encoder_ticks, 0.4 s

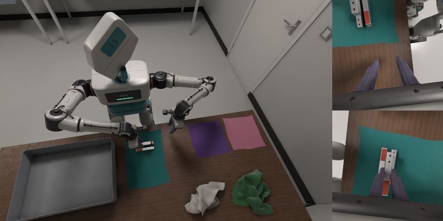R joints 117 12 -109 101 117 -59 -8, 390 61 880, 0 25 -97, 100 -2 0, 18. L joints 96 77 -79 130 108 -94 -34, 323 265 898, 0 -17 -99, -100 0 0, 49. Torso joints 248. Base. Camera 748 82 1888, -49 16 -86, 20 98 6
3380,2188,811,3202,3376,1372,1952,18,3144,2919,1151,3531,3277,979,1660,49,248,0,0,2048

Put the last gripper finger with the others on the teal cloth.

3343,2150,796,3155,3348,1393,1953,9,3143,2919,1150,3532,3278,980,1659,49,248,0,0,2048
